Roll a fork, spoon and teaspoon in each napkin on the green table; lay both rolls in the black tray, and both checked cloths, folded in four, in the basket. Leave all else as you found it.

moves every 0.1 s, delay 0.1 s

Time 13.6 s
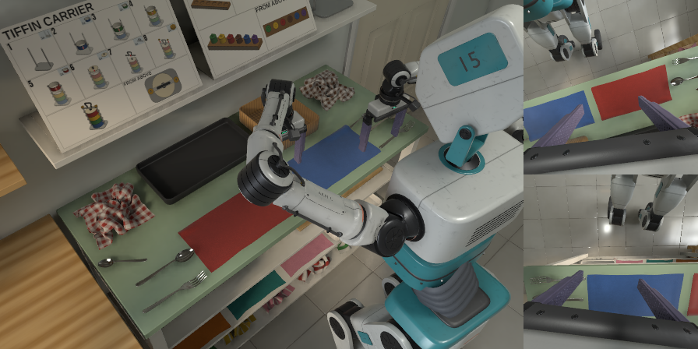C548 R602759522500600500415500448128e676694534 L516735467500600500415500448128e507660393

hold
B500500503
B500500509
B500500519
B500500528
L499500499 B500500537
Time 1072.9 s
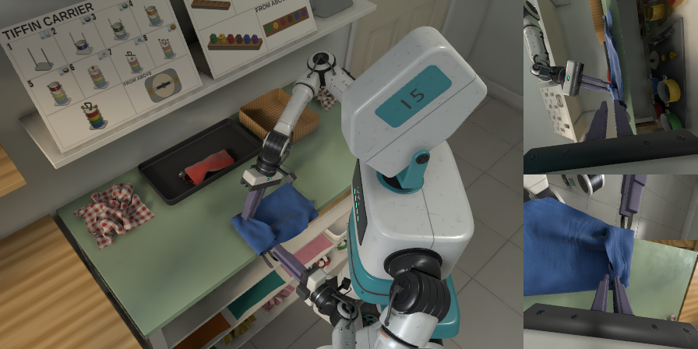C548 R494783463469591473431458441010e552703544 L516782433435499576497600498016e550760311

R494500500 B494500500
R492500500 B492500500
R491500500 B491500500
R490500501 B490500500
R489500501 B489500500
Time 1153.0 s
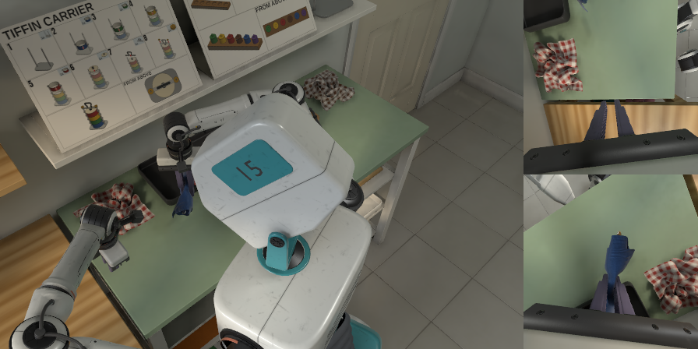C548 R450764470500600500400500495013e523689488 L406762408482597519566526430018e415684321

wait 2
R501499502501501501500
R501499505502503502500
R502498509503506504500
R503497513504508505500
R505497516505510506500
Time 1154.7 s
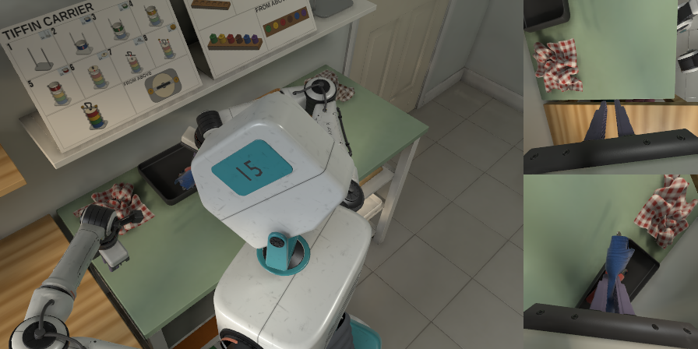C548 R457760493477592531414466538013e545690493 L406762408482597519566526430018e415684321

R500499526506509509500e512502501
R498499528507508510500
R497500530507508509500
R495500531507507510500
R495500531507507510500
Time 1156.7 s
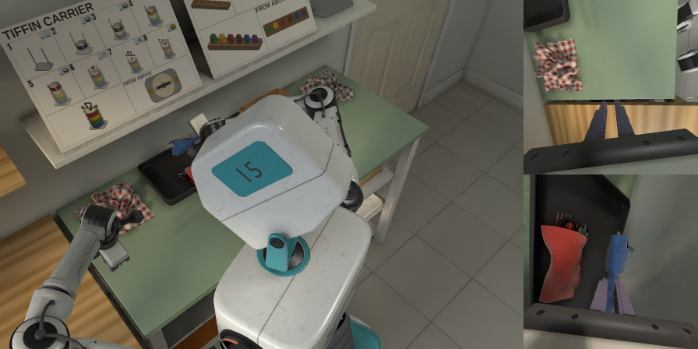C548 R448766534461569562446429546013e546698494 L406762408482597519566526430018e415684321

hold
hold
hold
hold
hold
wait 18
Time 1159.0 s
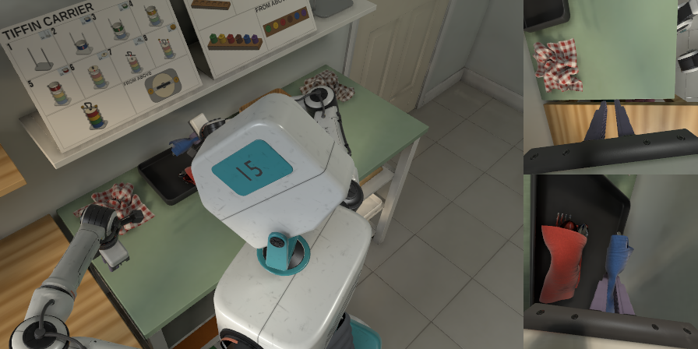C548 R448766534461569562446429546013e546698494 L406762408482597519566526430018e415684321

hold
hold
hold
hold
hold
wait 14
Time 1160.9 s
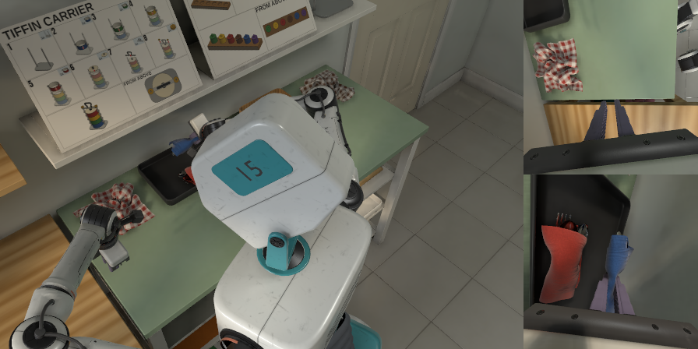C548 R448766534461569562446429546013e546698494 L406762408482597519566526430018e415684321

hold
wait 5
R501501499499500498500
R502503498497501497500
R503504496494501495500
R504506495493502493500
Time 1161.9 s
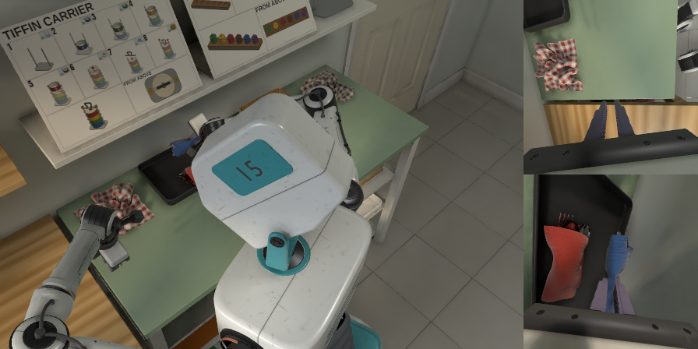C548 R449767533463571560445431547013e545698494 L406762408482597519566526430018e415684321

R504507494492502493500
R505508495492501493500
R504508497493501494500
R503509497494502495500
R501508498495501496500
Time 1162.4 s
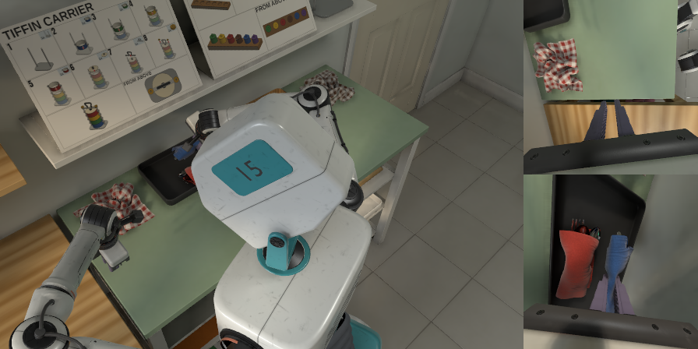C548 R451771531475583550439446558013e541697493 L406762408482597519566526430018e415684321

R500507499496501497500
R499507501
R498506503500500499500
R497505504
R497504504501500501497
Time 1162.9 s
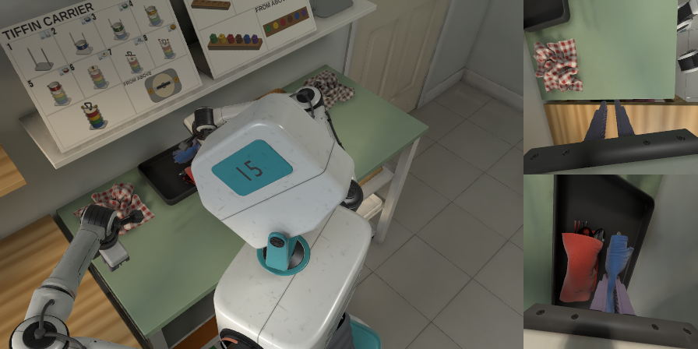C548 R451776531480587545437453562013e537698493 L406762408482597519566526430018e415684321

R497505503
R497505504
R496504505501500500500
R495503505501499501500
R496503505501499501500
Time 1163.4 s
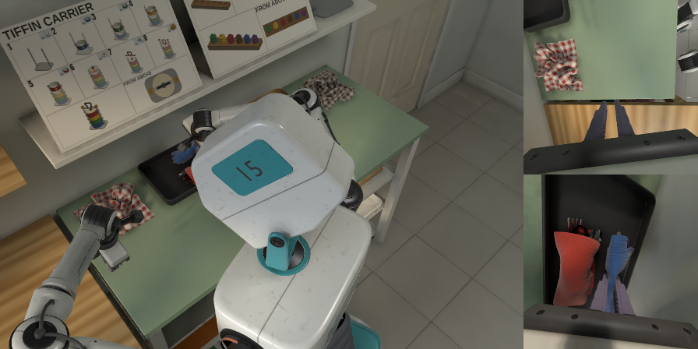C548 R449778533479586546437452561012e535699493 L406762408482597519566526430018e415684321

R496503505501500501500
R496503504501500501500
R496502504501500501500
R497501503501500501500
R498501502
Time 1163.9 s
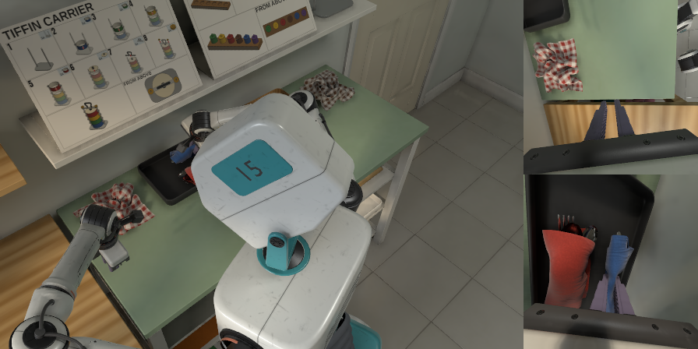C548 R447780536477585547438450560012e533700492 L406762408482597519566526430018e415684321

hold
hold
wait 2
R499500501
R498501502501500501500
R497503503
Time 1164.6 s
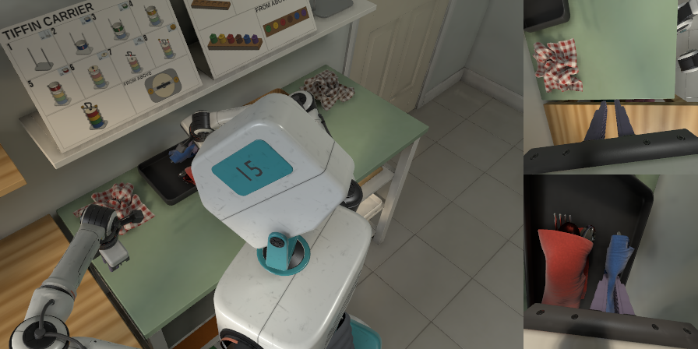C548 R446781537477585548438449560012e532701492 L406762408482597519566526430018e415684321

R497504504501500501500
R496504504
R496504504501500502500
R497503504
R498503504500499502500
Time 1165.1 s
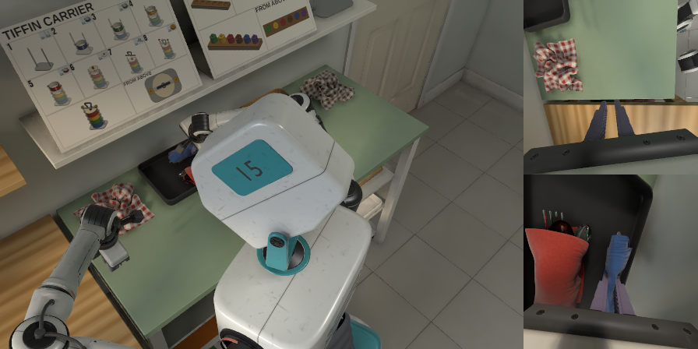C548 R444783539474583549439447559012e531702492 L406762408482597519566526430018e415684321

R497502502
R498502503500500501500
R497502502
R498502502501500501500
R498502502
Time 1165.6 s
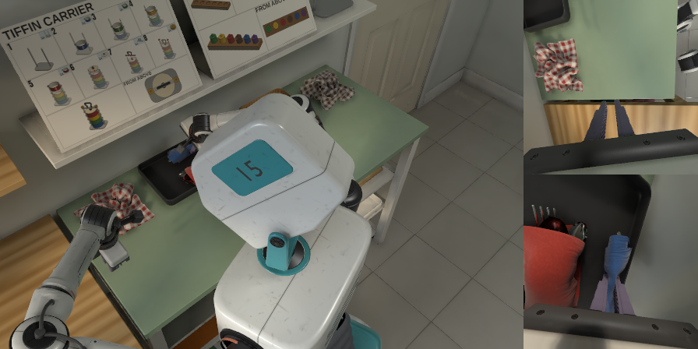C548 R443784540472583549440445559012e531704492 L406762408482597519566526430018e415684321

hold
hold
R500501500
hold
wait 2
R500501501499500500504
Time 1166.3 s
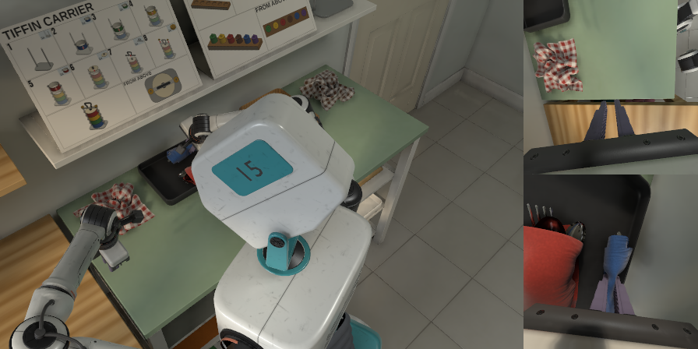C548 R442785541471582549441444558012e530704492 L406762408482597519566526430018e415684321

R499500501499500500513
R498499502
R498499502500500500511
R497498503
R498500503500500500510
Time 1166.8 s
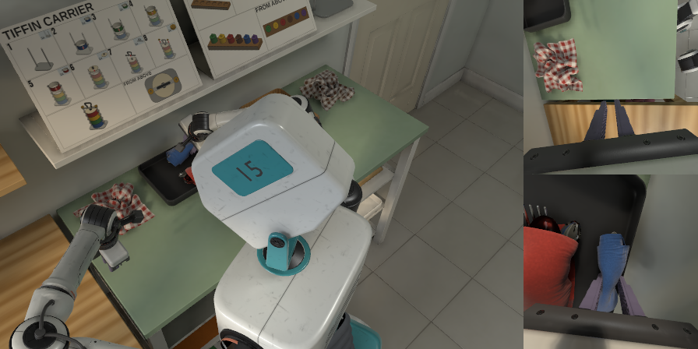C548 R441784542471582549441445559035e530704492 L406762408482597519566526430018e415684321

R497499504
R498500503501500500507
R497498503
R499498501
R500494498502500501500
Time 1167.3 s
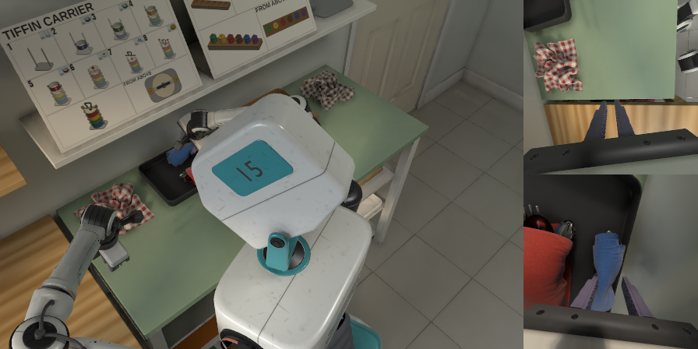C548 R440783543471582549441445558052e529704491 L406762408482597519566526430018e415684321

R502491495502500502503
R504489494502500502500
R504490494502500502500
R505489492503500502500e511492502
R507487491503500503500e514490502
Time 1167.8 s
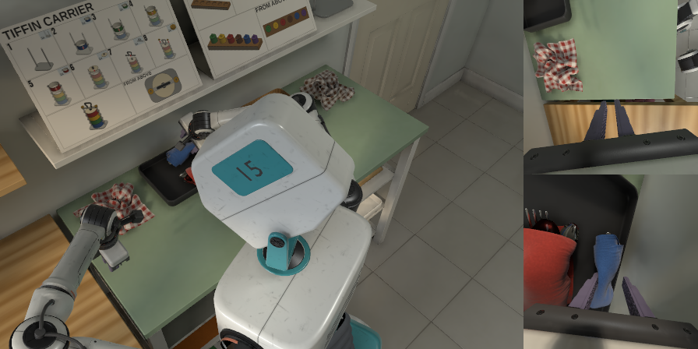C548 R441778540469580551442441556055e533702492 L406762408482597519566526430018e415684321

R508485488503500503500e516494503
R510485486503501503500e518497503
R510485483502501503500e518496502
R511487480499502503497e516495501
R512488476496503504500
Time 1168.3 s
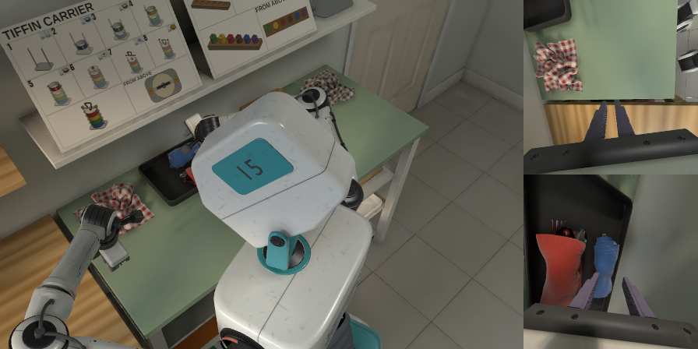C548 R446770533465575556446435553055e542698494 L406762408482597519566526430018e415684321

R514490473494504504500
R514491472492504503500
R514491472492504503493
R514491472492504503500
R513492473492504503500
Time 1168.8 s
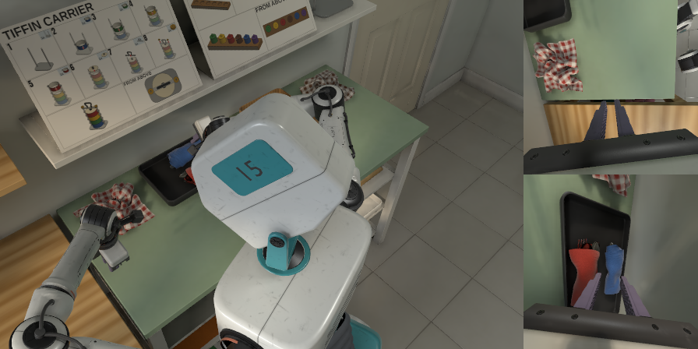C548 R454764518463578550455438564045e552697494 L406762408482597519566526430018e415684321

R511494479494503502500
R507496486496502502500
R503498493
hold
hold
